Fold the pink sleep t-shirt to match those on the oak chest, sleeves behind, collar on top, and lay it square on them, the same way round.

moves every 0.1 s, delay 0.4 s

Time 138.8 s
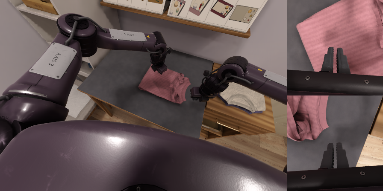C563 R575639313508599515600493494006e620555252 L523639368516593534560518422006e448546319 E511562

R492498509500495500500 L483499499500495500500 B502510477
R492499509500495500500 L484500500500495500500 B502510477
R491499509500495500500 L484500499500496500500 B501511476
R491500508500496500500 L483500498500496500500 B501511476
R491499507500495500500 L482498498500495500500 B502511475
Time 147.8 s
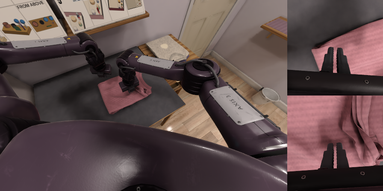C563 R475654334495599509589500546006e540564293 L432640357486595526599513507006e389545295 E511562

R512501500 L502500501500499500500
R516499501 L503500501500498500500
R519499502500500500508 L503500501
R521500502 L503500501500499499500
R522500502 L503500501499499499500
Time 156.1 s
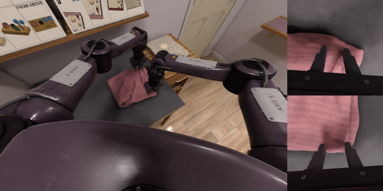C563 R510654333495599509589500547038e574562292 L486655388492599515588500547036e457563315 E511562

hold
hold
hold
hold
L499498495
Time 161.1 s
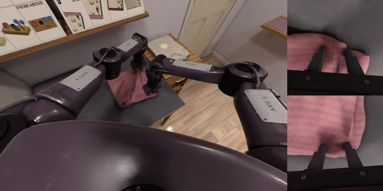C563 R509659333495599509589500547038e572564292 L485662388491599515588501547040e464568313 E511562

R500500499
hold
R500500499
R500500499
R500501499
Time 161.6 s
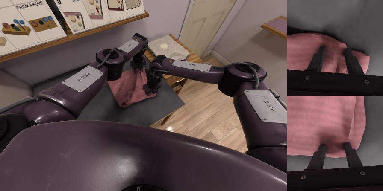C563 R509659333495599509589500547038e572564292 L485662388491599515588501547040e467568312 E511562

hold
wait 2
R500499499500500500496 L499500496500500500494
R500500499
hold
hold
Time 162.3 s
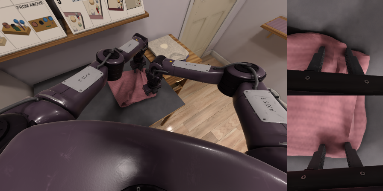C563 R509660333495599509589500546038e572565292 L485662388491599515588501547040e467568312 E511562

hold
L499501496
R500500499500500500495 L499500496500500499495
hold
L500500496501500500500
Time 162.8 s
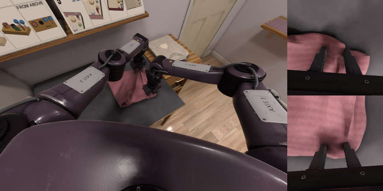C563 R509660333495599509589500547034e572565292 L485662388491598515588501547035e468569311 E511562

R501500499
R501500499500500500495 L500500496501500499494
hold
R500500499
R500501499
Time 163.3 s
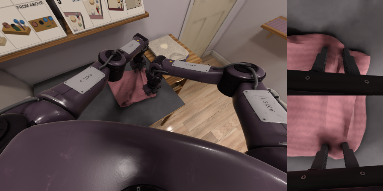C563 R509660333495599509589500547029e572565292 L485662388491598515588501547030e468569311 E511562

R500500499500500500495 L499500496500501500495
hold
R500500500
hold
R500500499500500500494 L500501496501500499494
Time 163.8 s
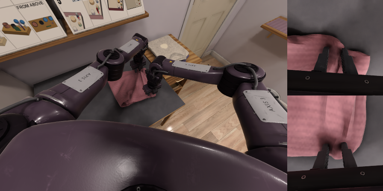C563 R509660333495599509589500547024e572565292 L485662388491598515588501547025e467569312 E511562

hold
L499500496
R501501499
R501501499500500500496 L499501496500500500495
R500500499
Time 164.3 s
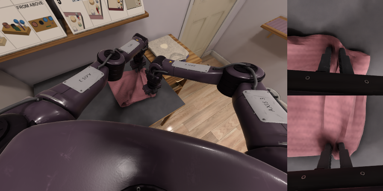C563 R509660333495599509588500547014e572565292 L485662388491598515589501547015e467569312 E511562

R500500499500500500497 L500500496500500500497
hold
R500500499500500500497 L499501496500500499497
hold
R501501500
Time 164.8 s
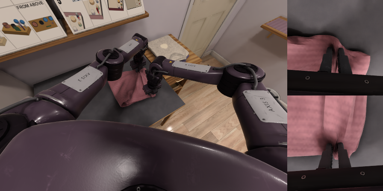C563 R509660333495599509588500547006e572565292 L485662388491598515588501547007e468569312 E511562

R501501500
hold
R501500499500500500504 L500501496500500500504
hold
hold
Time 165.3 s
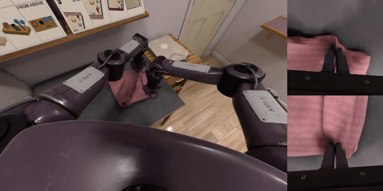C563 R509660333495599509589500547004e572565292 L485662388492599515588501547005e468569312 E511562

hold
hold
hold
hold
R500499500 L499500496e493499502
R500497500 L499498496e487496504
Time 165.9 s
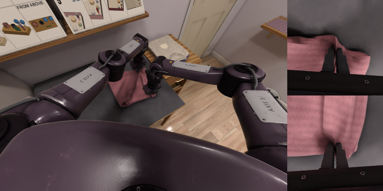C563 R509660333495599509589500547004e572565292 L485662388491599515588501547005e468569311 E511562

R500495499 L499495496e484495505
R500493499 L499492496e483494505
R499489499 L499488495e485494504
R499487498 L498485495501500500500e486494504
R499485498 L498484495
R499485498500500499500 L497483495
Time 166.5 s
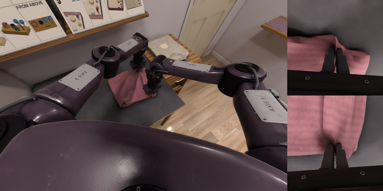C563 R509658333495599509589500546004e573564291 L485660387491599515588501547005e461566314 E511562

R498484498 L497482496
R497483498 L497481496500500499500
R496481498 L495480495
R495480497e496486503 L493478495
R493479496e494479504 L492478494
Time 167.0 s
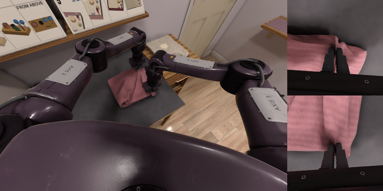C563 R508651333496599509589499546004e573561292 L484652387492598516588500547005e451561317 E511562

R492479495e494476503 L491478494
R492479496e494476502 L491478494
R493480496e493477502 L491478494e492488502
R492481495e493478501 L491480494
R491480496e490479501 L490479494
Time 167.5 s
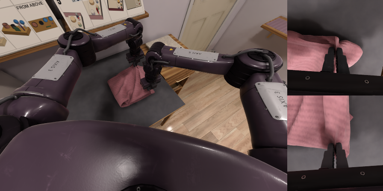C563 R505641332496599509589499547004e571552293 L481642385492598516588499547005e441556318 E511562

R490481495e491480500 L490481492
R490482495e491484500 L490481493
R492485495e492485499 L491485494
R493487497e491485499 L493486495e496491498
R495491497e493489499 L495490495e498490500
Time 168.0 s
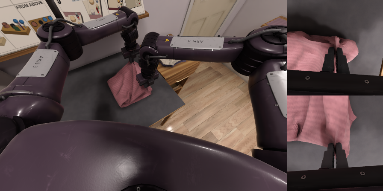C563 R500630330496599509589499547004e567539294 L475630382492598516588499547005e432549318 E511562

R497493497 L496492497e501491500
L498496497
hold
hold
hold
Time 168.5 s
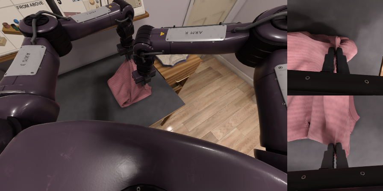C563 R497624329496599509589499547004e564533294 L472624381492598516588499547005e428545317 E511562

hold
hold
L502499500
L502500500
L502500499
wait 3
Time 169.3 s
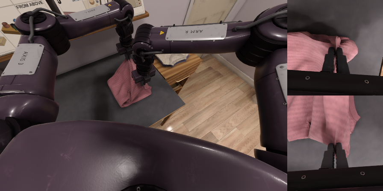C563 R496623329496599509589499547004e564532293 L471623381492598516588499547005e428544317 E511562

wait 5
R500496498500500501500 L499497498500501501500
R500493498 L498495497500501502500
R499490498500500502500 L497493496499501503500e506491500
R498488497499500503500 L495491495499501503500e507489501
R497486496499500503500 L493489495499501504500e506489500
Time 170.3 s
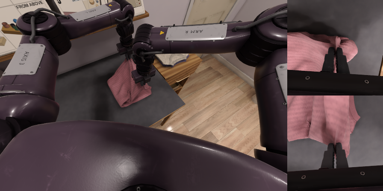C563 R496623329495599509589500547004e564532293 L471623381492598516589500546005e428544317 E511562

R496485495499500503500 L491490493499502505500e505486499
R494484495498500503500 L491488493499502505500e505483498
R494484495498500503500 L490488493499502505500e506486499
R493484494499500503500 L489489493499502505500e505486498
R493484494499500503500 L489489492499501505500e505486498
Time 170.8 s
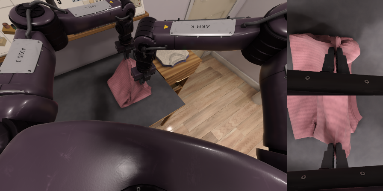C563 R494618328491599508588504546004e566530293 L468620379487598514589506545005e428539317 E511562

R491484494498500504500 L488488492498501505500e506484497
R490485493498500504500 L487489491498502505500e505485497
R489486492498500504500 L487489491498502505500e506486497
R486485490498500505500 L486489491498501506500e506487497
R485485490498500504500 L485489490497501506500e504490497
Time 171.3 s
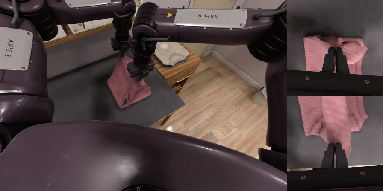C563 R490609325486599505588510546004e567528292 L462614376478597513590514541005e429530315 E511562

R484486490498500504500 L484490489497502505500e501492497
R484488490498500504500 L485491490498502505500e501492497
R486489491498500503500 L487491492499501505500e502492497
R490492492499500503500 L491493493499501504500e503494498
R493494494499500502500 L494495494e503497499
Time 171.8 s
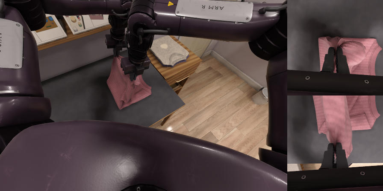C563 R483601321478598501587519546004e566526292 L454609372470595510589525538005e429522313 E511562

L497498496499500501500e503499500
hold
hold
hold
hold
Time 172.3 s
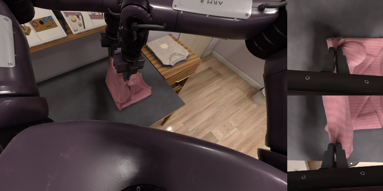C563 R476597318474596498586524545004e564525292 L448606369464593508588531535005e428517310 E511562

L501498498
hold
R502499498 L501498498
hold
hold
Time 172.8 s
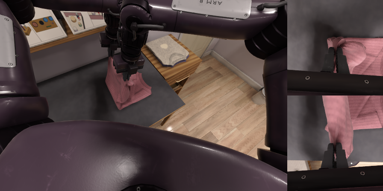C563 R476597318474596498586524545004e564526292 L448606369464593508588531535005e428517310 E511562

L501499499
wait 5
B496504500
B489513500
L499498497 B480525500
R495498496 B472534500
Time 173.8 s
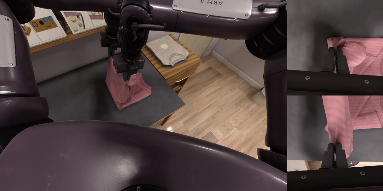C563 R477597318474596498586524545004e564526292 L448606369464593508588531535005e428517310 E511562

B466541500
B463545501
B462546500
B464544500
B468540500
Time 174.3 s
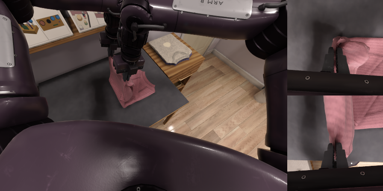C563 R476597317473596498586525545004e559525290 L447605368464593508588531535005e423517308 E511562

B473533500
B480524500
B489513500
hold
R504500500500500501500
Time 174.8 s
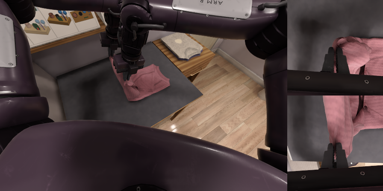C563 R477597318474597498586524545004e565526292 L449606369464593508588531535005e429517311 E511562

hold
hold
R496498496
hold
hold
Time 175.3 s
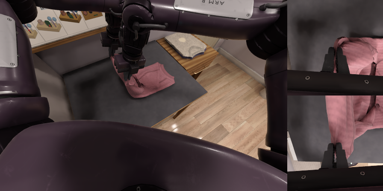C563 R477597318473596498586525545004e564526292 L449606369464593508588531535005e429517311 E511562

hold
hold
hold
hold
hold
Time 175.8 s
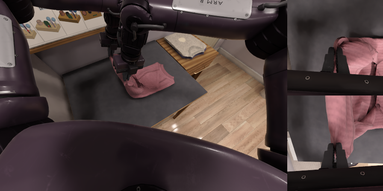C563 R476597318474596499586524545004e564526292 L448605369464593508588531535005e429517311 E511562

hold
hold
hold
R501502498 L501502498500500500500
R500504498500500499500 L500506498501500499500
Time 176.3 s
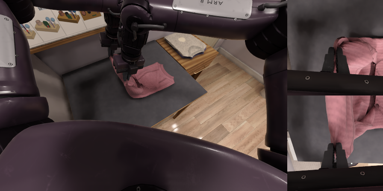C563 R476597318474596498586524545004e564526292 L448606369464593508588531535005e428517310 E511562

R498507497501500499500 L500511498501500498500
R498510497501500499500 L499514498501500497500
R498511497501500498500 L500515498502500496500
R499511497 L500515498502500496500
R499511497501500499500 L500515498502500497500
